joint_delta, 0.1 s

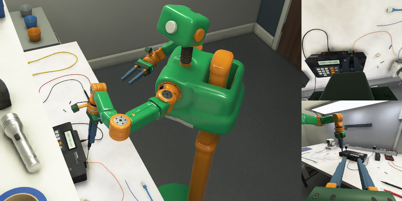R joints 29 78 -64 128 2 22 -122, 317 -39 187, 32 94 -10, 94 -33 -9, 35. L joints 101 70 -96 120 -97 99 95, 330 295 139, 7 23 -97, -73 67 11, 12. Torso joints 780. Camera -226 1249 1353, 23 -70 -68, -94 -35 4

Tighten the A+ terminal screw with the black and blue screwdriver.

R501499500499499500501500 L500501509501502511229488
